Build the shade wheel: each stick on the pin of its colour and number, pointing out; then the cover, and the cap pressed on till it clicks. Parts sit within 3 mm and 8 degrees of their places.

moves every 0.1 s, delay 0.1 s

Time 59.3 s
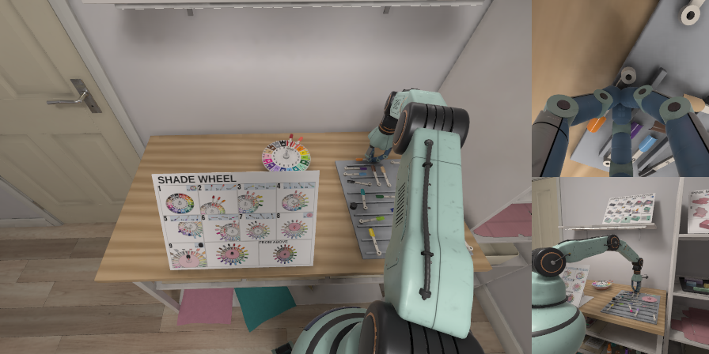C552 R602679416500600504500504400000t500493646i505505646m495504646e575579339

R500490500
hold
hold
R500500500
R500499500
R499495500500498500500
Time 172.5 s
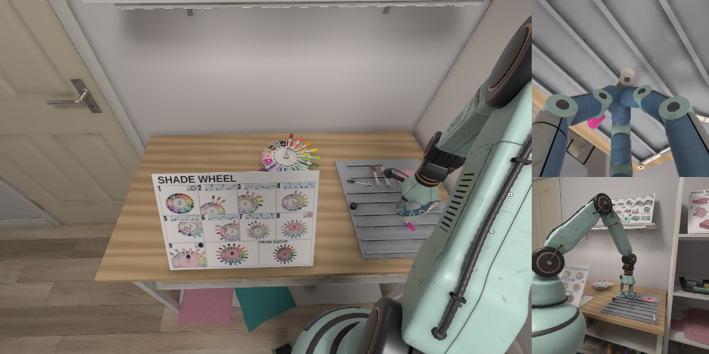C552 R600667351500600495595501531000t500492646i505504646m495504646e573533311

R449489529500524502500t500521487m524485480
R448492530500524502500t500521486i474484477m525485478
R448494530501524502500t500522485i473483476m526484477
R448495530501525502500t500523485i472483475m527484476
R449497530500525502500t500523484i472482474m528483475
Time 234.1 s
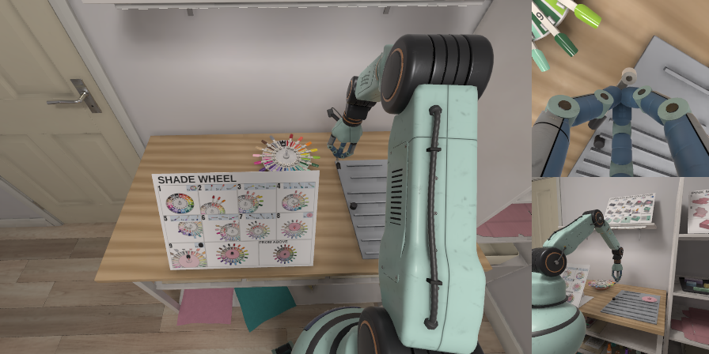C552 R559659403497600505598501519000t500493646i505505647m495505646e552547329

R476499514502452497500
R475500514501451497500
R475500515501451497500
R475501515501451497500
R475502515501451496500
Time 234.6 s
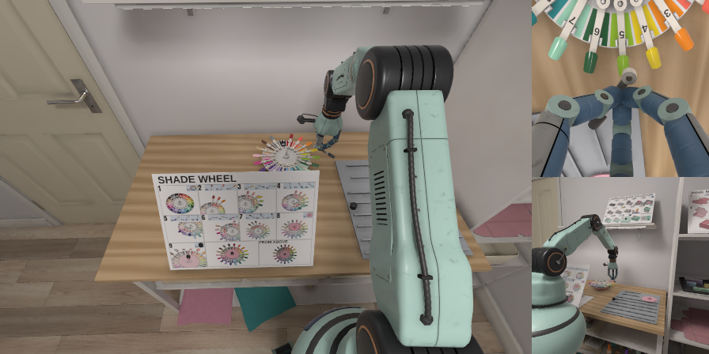C552 R545659411498600506543495590000t500493646i505505647m495505646e545553333

R476502515501452496500
R475503515500451496500
R475503515500451496500
R475504514500451496500
R475505514500452497500
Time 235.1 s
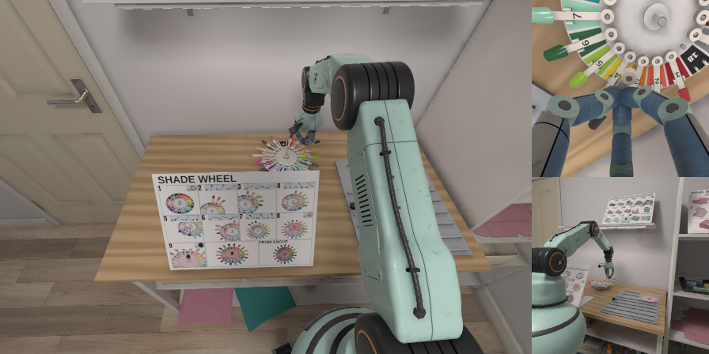C552 R530660420501600506444495583000t500493646i505505647m495505646e537562337

R476506515500452497500
R476508515500452496500
R476509514499453496500
R479511512499459496500
R483512510500467497500
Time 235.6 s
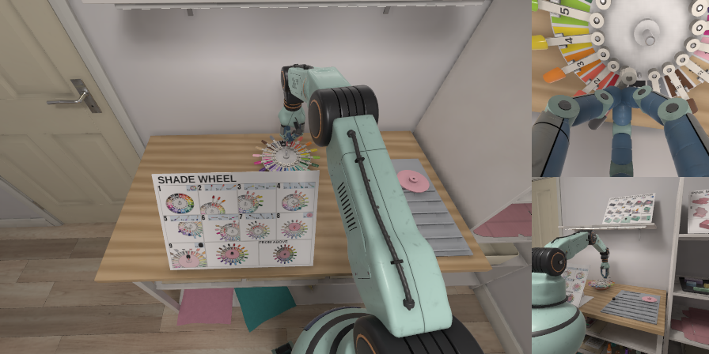C552 R518665428502600506401502510000t500493646i505505647m495505646e531577342

R488512507500478499500
R494510504500488499500
R498506502
hold
hold
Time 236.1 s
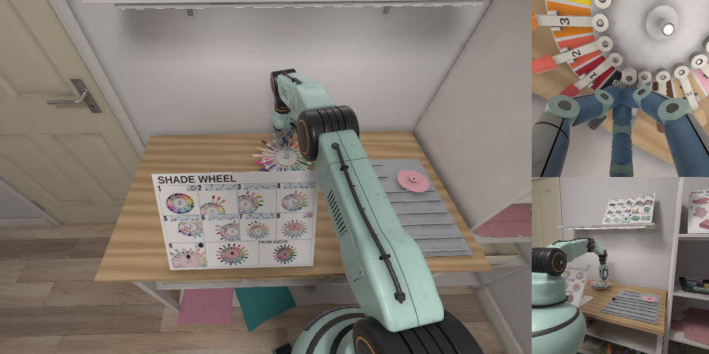C552 R514669430503600507401504487000t500493646i505505647m495505646e529585343

hold
R501502500500499501500
R501503500
R500503499
R500503499
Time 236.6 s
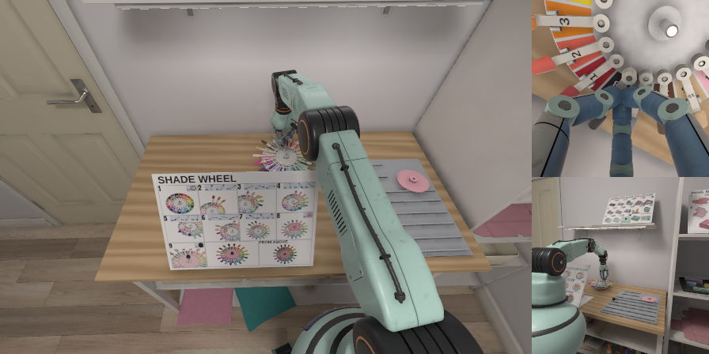C552 R514670430502600507401503487000t500493646i505505647m495505646e529585343

R500503500
R500503501
R500504500m529481472
R500505500
hold
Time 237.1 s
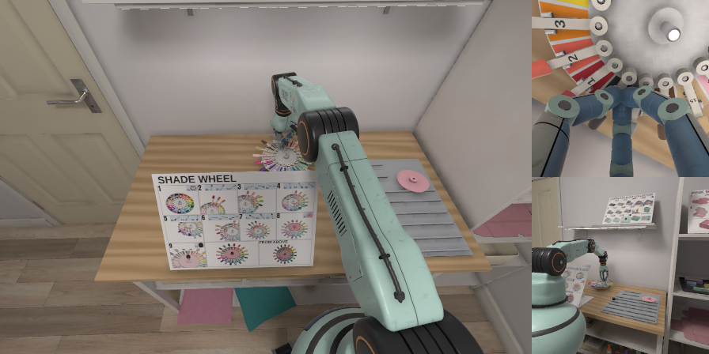C552 R514672430502600507401503487000t500493646i505505647m495505646e529586343

hold
Rt500525482i470480470
Rt500518487i477485479m522486481
Rt500504496i493494493m506494494
Rt500494500i506501499m495501500
Rt500493501i507502500m493502501
Rt500493502
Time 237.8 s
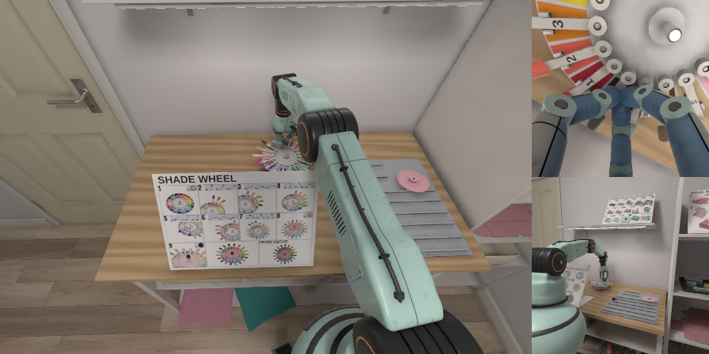C552 R514672430502600507401503487004t500489646i508505645m491505645e529586343

Rt500497501i504502501
hold
Rm498501501
Ri502502501m498502501
hold
Ri503502501m497502501
hold
Ri503502502
R500495500
R502489499i503502502m497501502
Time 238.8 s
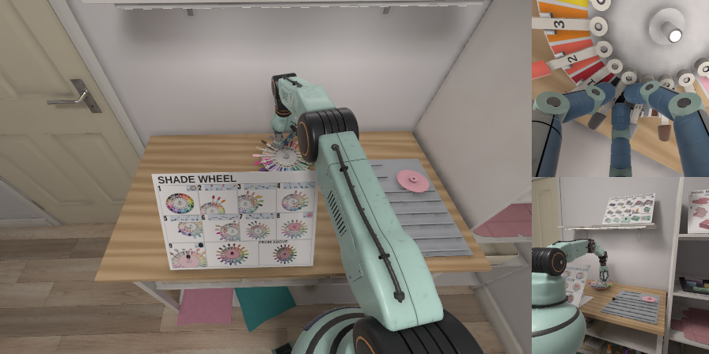C552 R514671430502600507401503487013t500486647i512507647m487508647e529585343

R515483495500503500500m500500501
R530481490499506501500t500494500i504502499m496502500
R544483486498508501500t500487500i510505499m490505499
R554486482498509500500
R558489481498510500500
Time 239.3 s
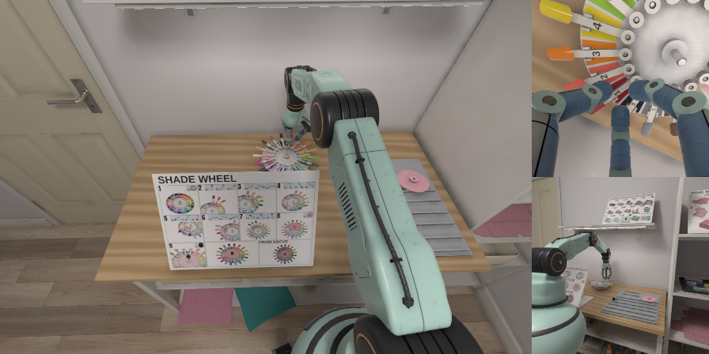C552 R532663424502600505400502498032t500475647i520512647m480511647e538568340

R560492480498511501500i503502500m497502500
R559495480497510501500
R560495481497510500500
R560497481498511499500
R559499480498511499500
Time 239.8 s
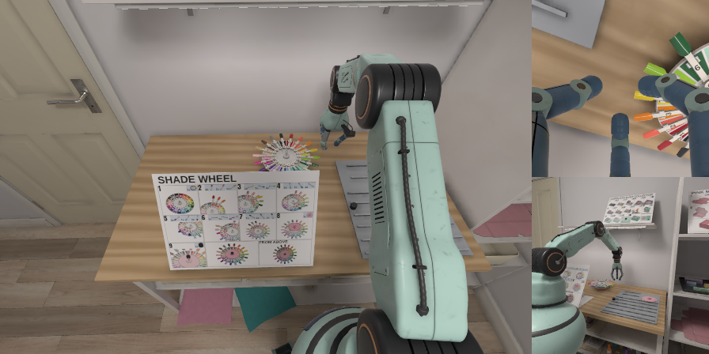C552 R566659413501600501402501518038t500473647i523513647m477513647e555558335

R559500480497511500500
R560501481497511500500
R559503481498510499500
R559505481498510499500
R559507481498511499500
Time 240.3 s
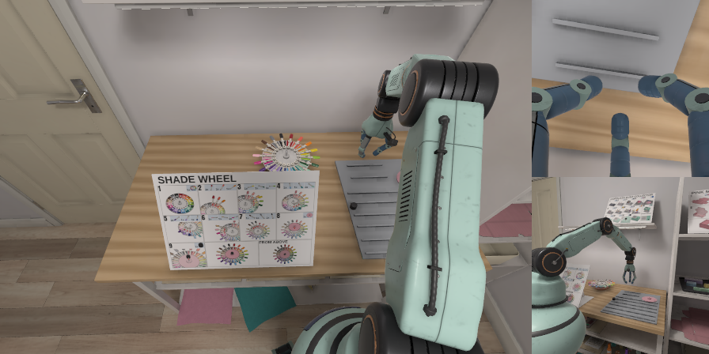C552 R595660403501600497407502536038t500473647i523513647m477513647e571558331

R559510481498511499500
R557513481498510499500
R556517481498510499500
R546520485498508499500
R536521489499506499500
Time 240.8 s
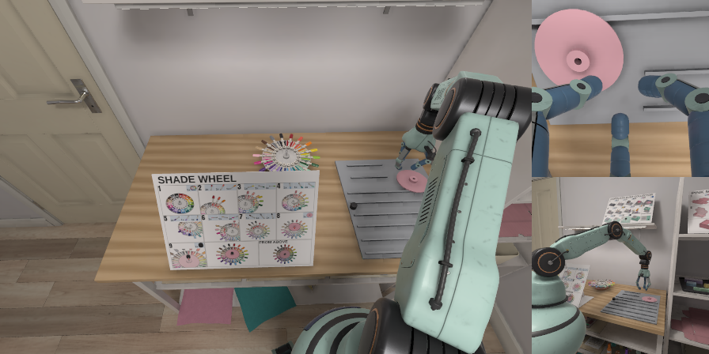C552 R627667393501600493416504553038t500473647i523513647m477513647e588568329

R522518494500504499500
R510514497
R502507499
R500502500
hold
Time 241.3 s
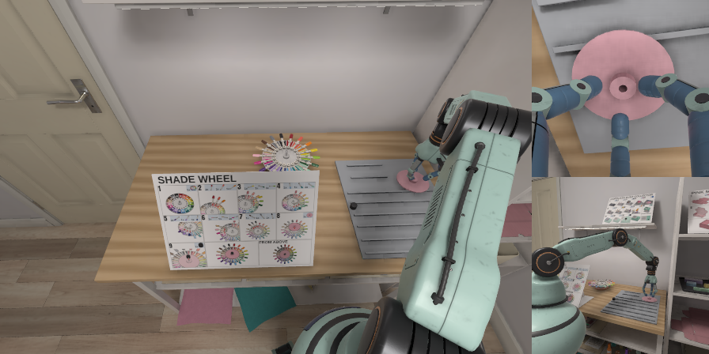C552 R635675390501600493418505557038t500473647i523513647m477513647e592573329

hold
R499503500499500500500
R498505500499500501500
R498509500499500501500
R499512500499500501500
R500511500
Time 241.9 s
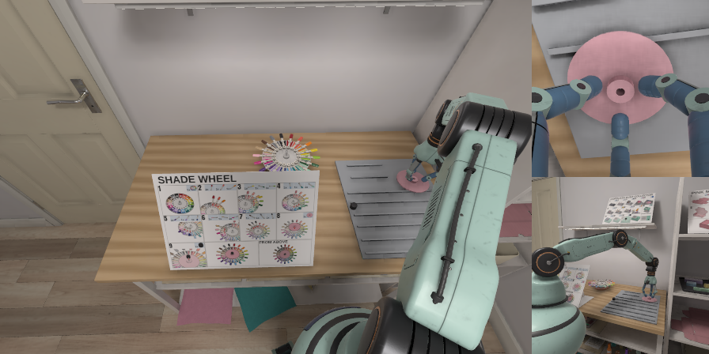C552 R634678390500600491418505557038t500473647i523513647m477513647e592577330

R500507500
hold
R500501500
hold
Rt500505500i496497500m504498500
hold
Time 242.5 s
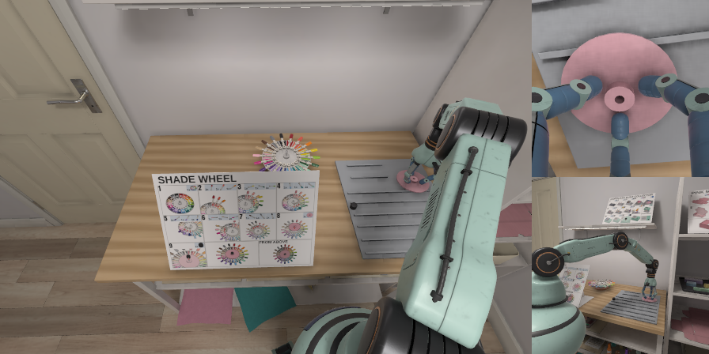C552 R634680390500600491418505557038t500473647i523513647m477513646e593578331

Rt500505500i496497500
Rt500505500i495498500m504498500
Rt500505500i495498500m504498500
Rt500503500i495498500m504498500
Ri499499500m501500500
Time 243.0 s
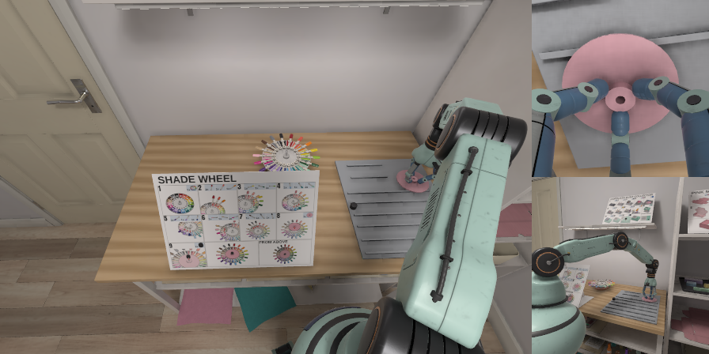C552 R634680390500600491418505557023t500481647i516510647m483510646e593578331

Rt500507497i492495496m507496497
Rt500513494i486491492m514492493
Rt500517492i481489488m519489489
R500499500
R500495500t500515493
R500489500
R500484500
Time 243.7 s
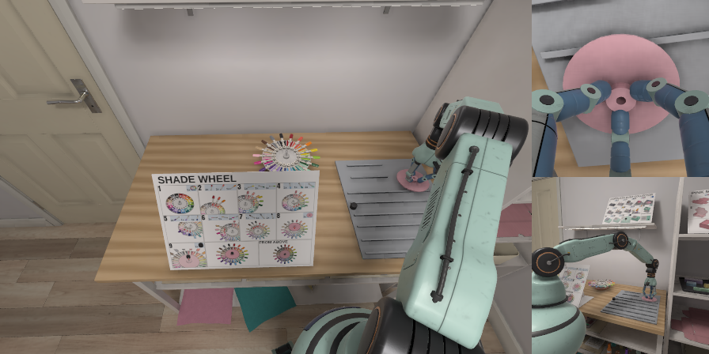C552 R634677390500600491418505557021t500482646i516509646m483509646e592576330

R500486500
R500492500
hold
hold
R498495500
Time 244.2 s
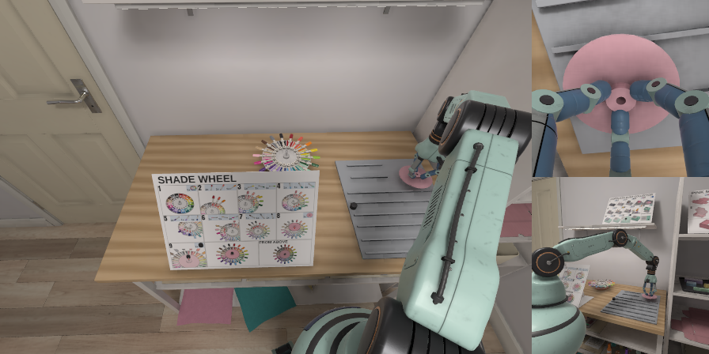C552 R634674390500600491418505557021t500482646i516509646m483509646e592574330

R494488501500499500500
R483480503501497500500
R471476506501495500500
R457476508501492501500
R445479511501489501500
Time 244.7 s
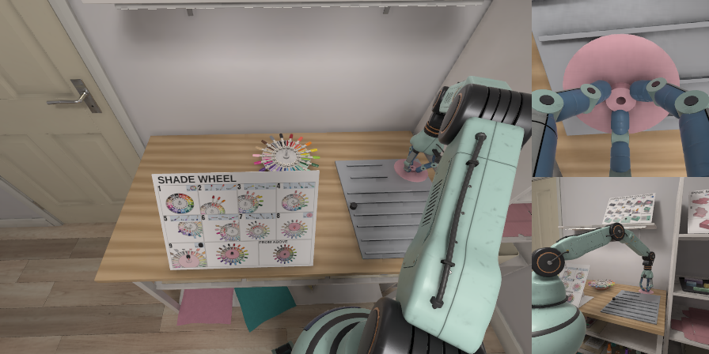C552 R618663393500600493413503549021t500482646i516509646m483509646e584562329

R439483512501488501500
R438487511501489501500
R439491512501489501500
R438494512501488501500
R437497512501488501500
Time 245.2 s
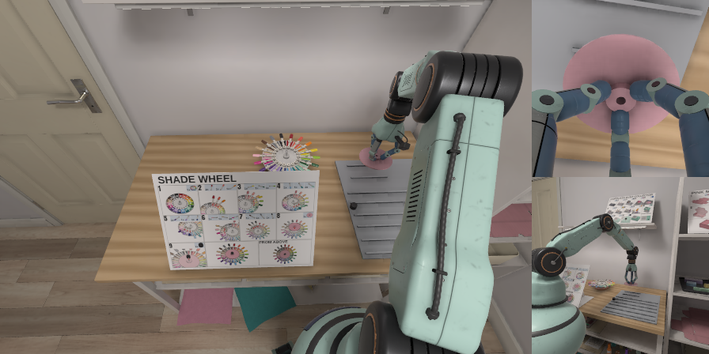C552 R584657400501600495404502528021t500482646i516509646m483509646e566552329

R437498512501488501500
R438500512501488501500
R438500512502488501500
R436501513502488501500
R437502512501488500500
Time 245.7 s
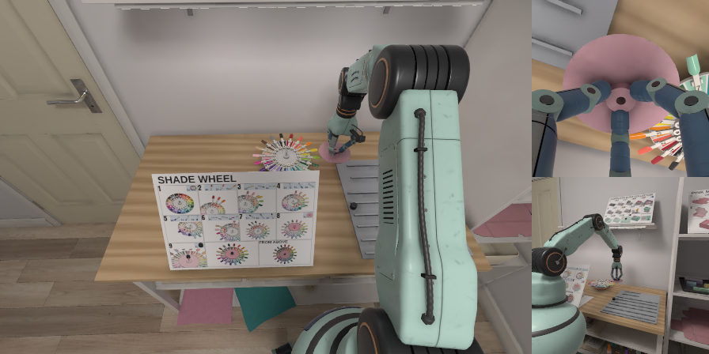C552 R552657406501600498400501507021t500482646i516509646m483509646e548551332

R438503512501489500500
R439504512502489501500
R447505510502490501500
R457505508501491500500
R471505506501494500500
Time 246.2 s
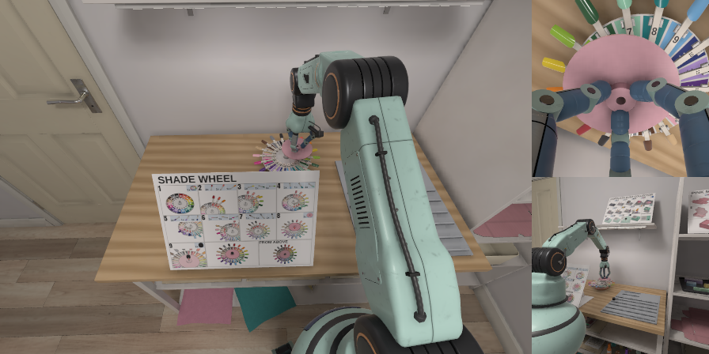C552 R522659412502600500401502488021t500482646i516509646m483509646e533558334

R483505504501497501500i483489490m518491490
R493503502
hold
hold
hold
